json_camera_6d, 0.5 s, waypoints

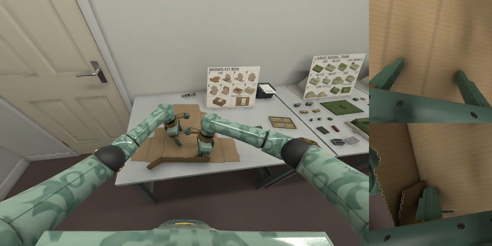R 73 169 621, -16 82 55, -1 -55 83, 0. L -27 78 710, 31 63 71, -3 75 -66, 95. Base. Head 0 49. Camera 1400, 0 -66 -75
{"right": {"position": [0.073, 0.169, 0.621], "rotation": [-0.987, -0.127, -0.102, -0.014, -0.554, 0.832], "gripper": 0.000}, "left": {"position": [-0.027, 0.078, 0.710], "rotation": [0.951, -0.185, -0.247, -0.026, 0.750, -0.661], "gripper": 0.095}, "base": [0.000, 0.000, 0.000], "head": [0.002, 0.849]}

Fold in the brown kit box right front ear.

{"right": {"position": [0.081, 0.126, 0.652], "rotation": [-0.977, -0.211, -0.011, 0.139, -0.682, 0.718], "gripper": 0.000}, "left": {"position": [-0.029, 0.091, 0.720], "rotation": [0.954, -0.179, -0.241, -0.026, 0.751, -0.659], "gripper": 0.096}, "base": [0.000, 0.000, 0.000], "head": [0.003, 0.849]}
